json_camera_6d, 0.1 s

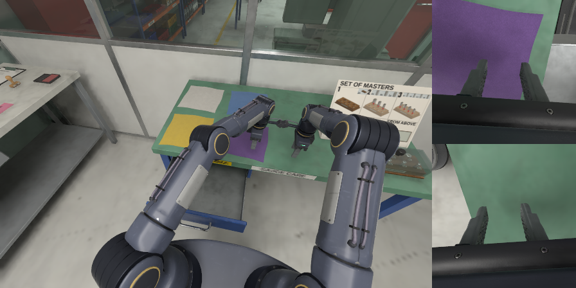R 365 32 843, 0 64 77, 27 -74 62, 44. L 183 -5 874, 0 64 77, -27 74 -62, 44. Base. Head 10 50. Camera 1586, 0 -64 -77
{"right": {"position": [0.365, 0.032, 0.843], "rotation": [-0.964, -0.207, 0.168, 0.266, -0.740, 0.618], "gripper": 0.044}, "left": {"position": [0.183, -0.005, 0.874], "rotation": [0.964, 0.206, -0.167, -0.266, 0.741, -0.616], "gripper": 0.044}, "base": [0.000, 0.000, 0.000], "head": [0.174, 0.873]}

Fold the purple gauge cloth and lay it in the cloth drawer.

{"right": {"position": [0.365, 0.032, 0.843], "rotation": [-0.964, -0.206, 0.169, 0.266, -0.739, 0.618], "gripper": 0.044}, "left": {"position": [0.183, -0.005, 0.874], "rotation": [0.964, 0.206, -0.168, -0.266, 0.741, -0.617], "gripper": 0.044}, "base": [0.011, 0.020, 0.000], "head": [0.174, 0.873]}
